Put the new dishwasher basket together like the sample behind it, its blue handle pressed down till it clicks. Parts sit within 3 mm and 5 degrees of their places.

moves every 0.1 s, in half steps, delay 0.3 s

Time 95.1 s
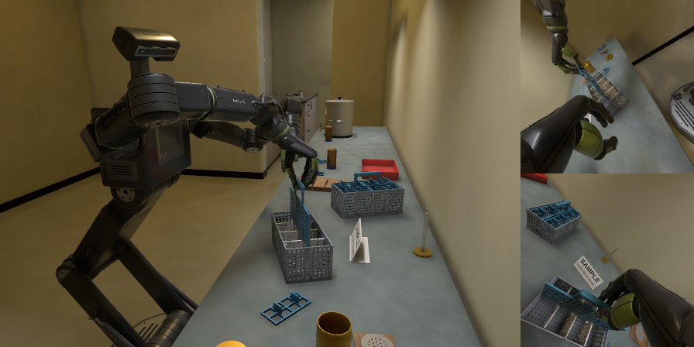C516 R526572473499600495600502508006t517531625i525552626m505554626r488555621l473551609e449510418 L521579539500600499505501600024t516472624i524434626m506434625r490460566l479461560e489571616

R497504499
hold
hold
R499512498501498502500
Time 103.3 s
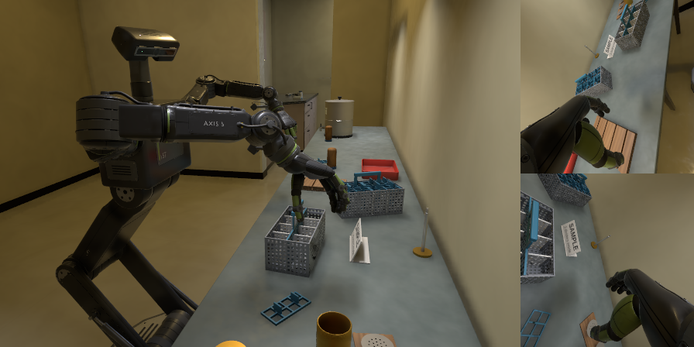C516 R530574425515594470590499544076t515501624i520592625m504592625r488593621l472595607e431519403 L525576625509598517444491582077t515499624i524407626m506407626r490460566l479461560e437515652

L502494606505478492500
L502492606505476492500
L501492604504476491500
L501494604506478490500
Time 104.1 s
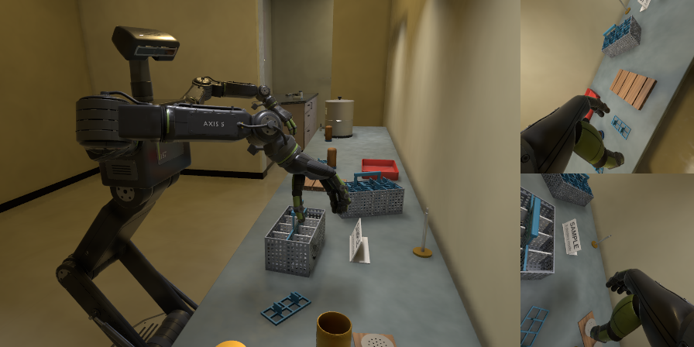C516 R530574425515594469590500544076t515501624i520592625m504592625r488593621l472595607e431519403 L528574671513596525420496559077t515499624i524407626m506407626r490460566l479461560e433517654

L499496522
L498496504
hold
hold
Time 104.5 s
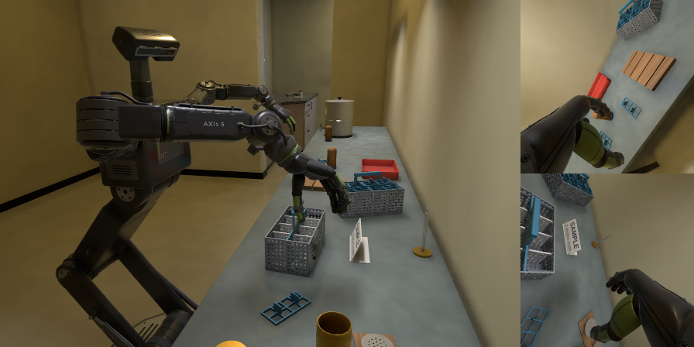C516 R531574425515594469590500544076t515501624i520592625m504592625r488593621l472595607e431519403 L529574691516594529412500547077t515499624i524407626m506407626r490460566l479461560e436521654

hold
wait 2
L498496497
hold
hold
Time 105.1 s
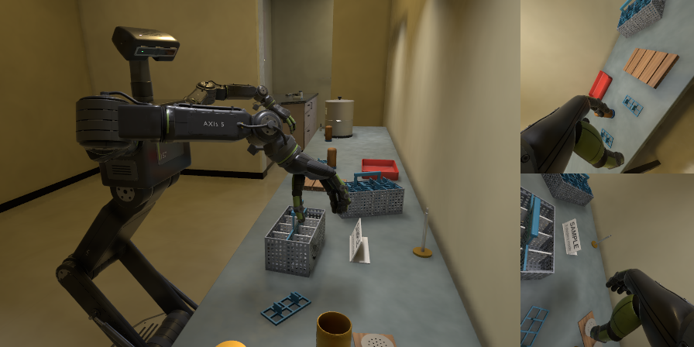C516 R530574425515594469590500544076t515501624i520592625m504592625r488593621l472595607e431519402 L529574692516594530411500546077t515499624i524407626m506407626r490460566l479461560e436522654

hold
Ri501501500m500501500
Rt500497500i501504501m501503500r500493500l500498501
Rt500492500i502509500m501507500r500468491l502480504
Rt500489499i502508500m502511500r501450467l506454493
Rt500491499i502508499m502511500r502459451l507447466
Rr502482458l503470452
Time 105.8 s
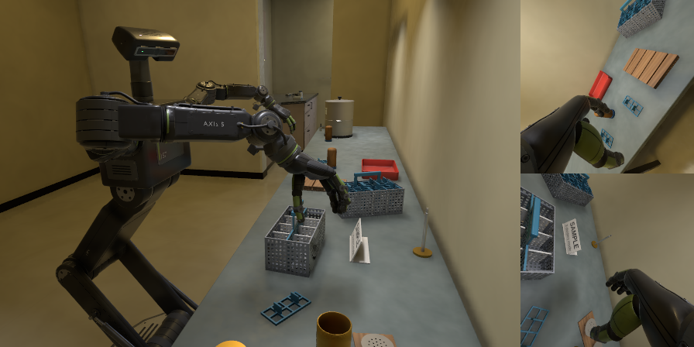C516 R530574425515594469590500544081t515499624i521596626m504594625r488588621l472593608e431519403 L529574692516594530411500546077t515499624i524407626m506407626r490460566l479461560e436521654

Rr501497478l501492464
Rl499502485
Rl501500496
Rl501500498 B500503495
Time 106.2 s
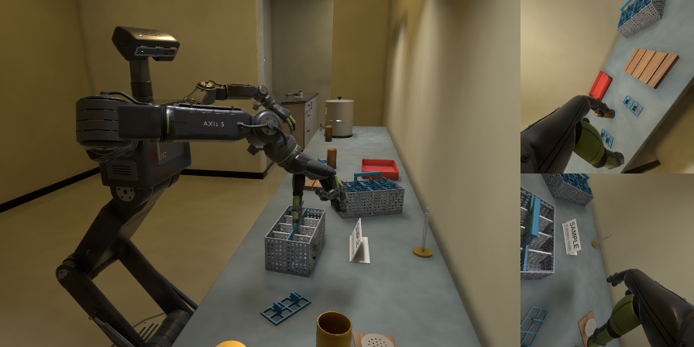C516 R530574425515594469590500544096t515488623i524606624m506606625r490540570l478538569e431519403 L529574692516594530411500546077t515499624i524407626m506407626r490460566l479461560e436521654

B499512481
B498525463
B498535450
B498538446
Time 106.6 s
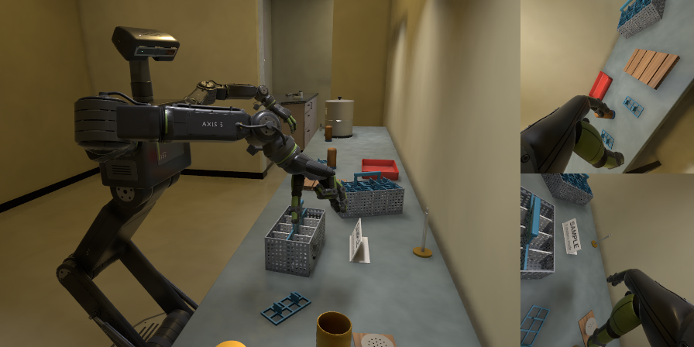C516 R529574424515594469590500543096t515488623i524606624m506606625r490540567l479539561e430519403 L531573691516594530412500547077t515499624i524407626m506407626r490460566l479461560e437521654

B498535450
B499526463
B499512482
hold
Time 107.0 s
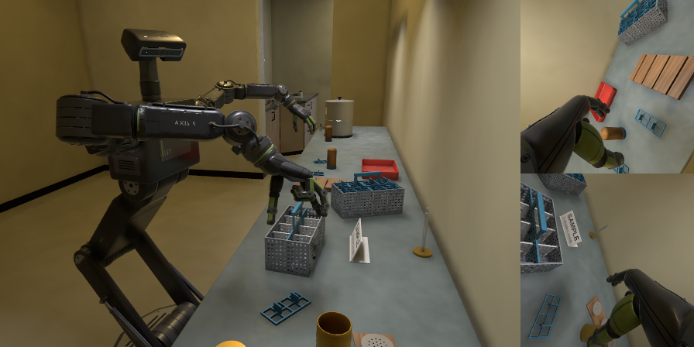C516 R516573422510594467596500530096t515488623i524606624m506606625r490540567l479539560e417519413 L558574685521594527420500560077t515499624i524407626m506407626r490460566l479461560e457522662

hold
hold
hold
hold
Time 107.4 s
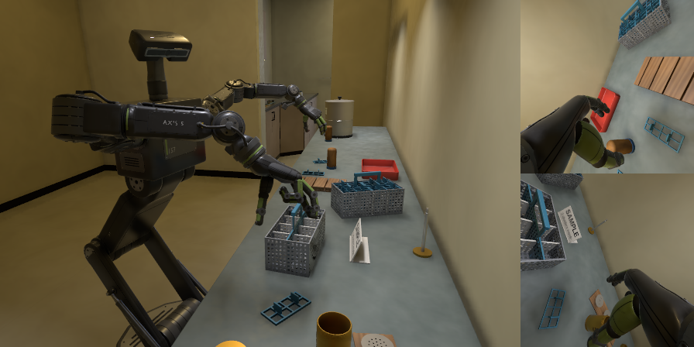C516 R512574420509594467597500525096t515488623i524606624m506606625r490540567l479539560e409519419 L566573681522594527423500564077t515499624i524407626m506407626r490460566l479461560e467521664

hold
hold
hold
hold
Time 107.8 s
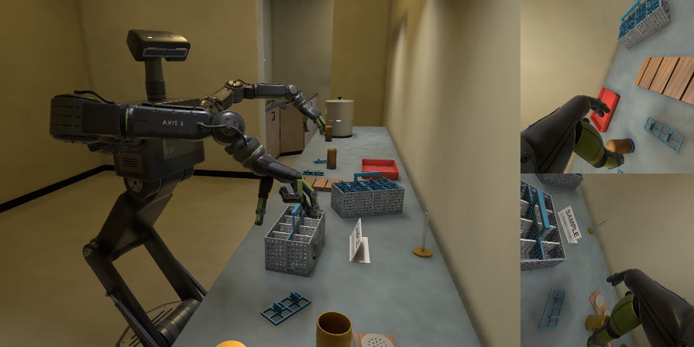C516 R512574421508594467597500525096t515488623i524606624m506606625r490540567l479539560e410519419 L566574682522594526423500564077t515499624i524407626m506407626r490460566l479461560e468522664

R497508499500496500500t500506501i500497501m500496500 L497510499500494500500
R497520499500488500500t500509501i500488501m500488500 L498526501500486500500
R495540496502478499500t500508501m500488500 L500544500500476500500
R494558494502470499500t500506500i500496499m500495500 L500556500500468500500
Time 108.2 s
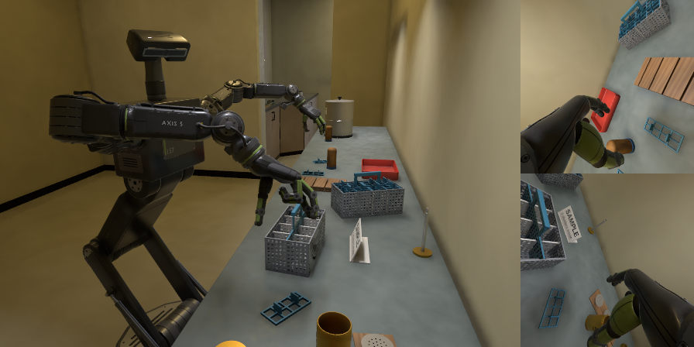C516 R512574420509594467597500525096t515488623i524605624m506606625r490540567l479539560e410519419 L566574682522594526423500563077t515499624i524407626m506407626r490460566l479461560e468521664

R493568492500466500500t500501500i500502500 L499562498500464500500
R493570492500464500500t500508501i500498501m500496500r500501499l500500499 L499564498500464500500
R493576492499466498500t500502500i500497500m500497500 L500574500502468499500
R494584494499470498500t500509501i500496500m500497500e506548499 L500582500502472499500
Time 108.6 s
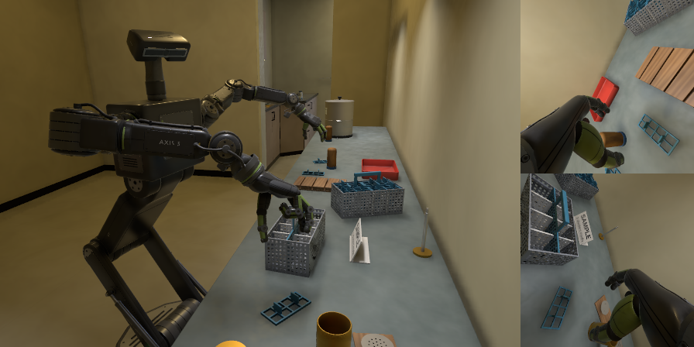C516 R511584420514594470591500542081t515499624i524595625m506595625r490540567l479539560e409525418 L566585682516594530412500547077t515499624i524407626m506407626r490460566l479461560e467520664

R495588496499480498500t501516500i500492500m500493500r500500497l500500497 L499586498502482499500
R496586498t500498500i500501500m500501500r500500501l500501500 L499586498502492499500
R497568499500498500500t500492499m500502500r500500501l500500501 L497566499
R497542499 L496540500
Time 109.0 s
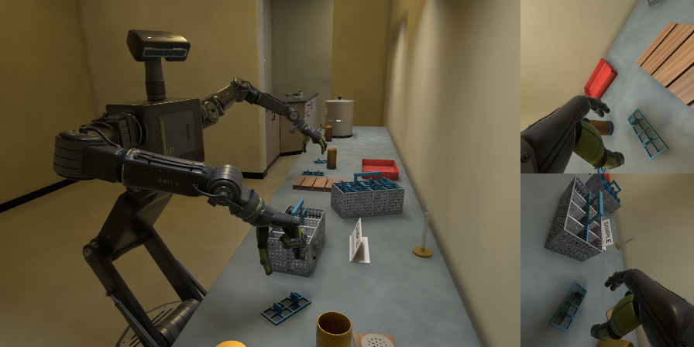C516 R511602419521594474578500563071t515505625i523592626m506592625r490540566l479539559e410536417 L566603682508594533403500525077t515499624i524407626m506407626r490460566l479461560e473520662

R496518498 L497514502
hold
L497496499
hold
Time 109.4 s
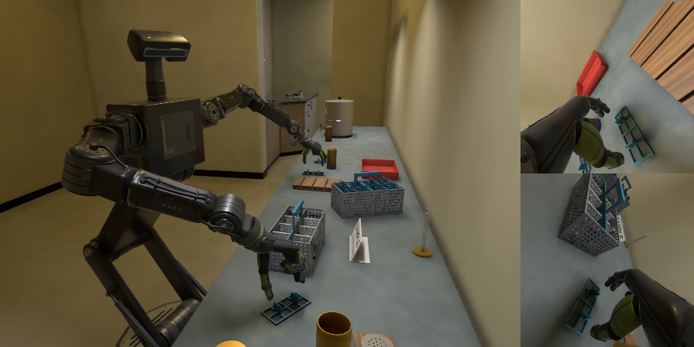C516 R511615419522594474577500564076t515502624i524593626m506592625r490540566l478539560e412544417 L566616682508594533403500523077t515499624i524407626m506407626r490460566l479461560e478526661

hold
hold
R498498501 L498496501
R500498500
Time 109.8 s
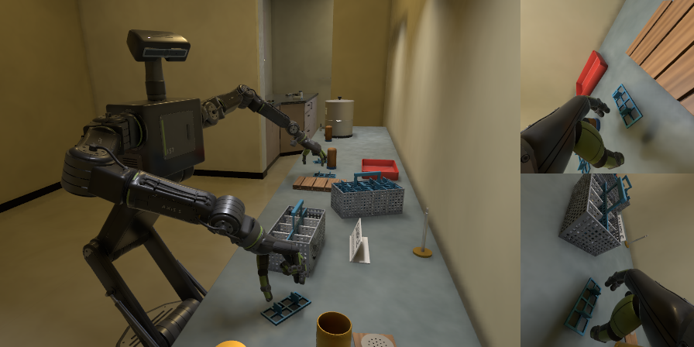C516 R511615419522594474577500564077t515501624i524593626m506592625r490540566l478539560e412544417 L566616682508594533403500524077t515499624i524407626m506407626r490460566l479461560e478527661

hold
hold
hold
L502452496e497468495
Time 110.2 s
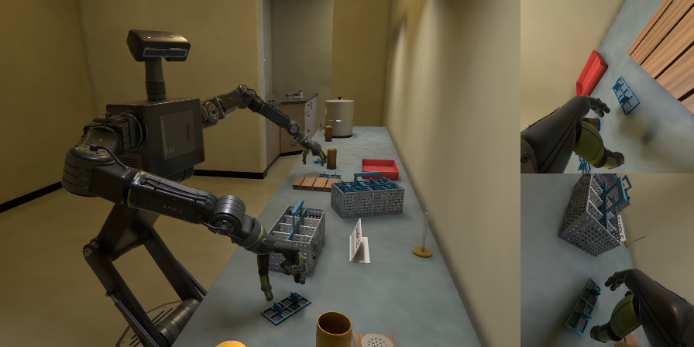C516 R511615419522594474577500564077t515501624i524593626m506592625r490540566l478539560e413544417 L566616682508594533403500524077t515499624i524407626m506407626r490460566l479461560e478527661

L512410488
L533412466500502500500
L556444446500506500500
L570484438498508501500
L569518443498506501500e527616503
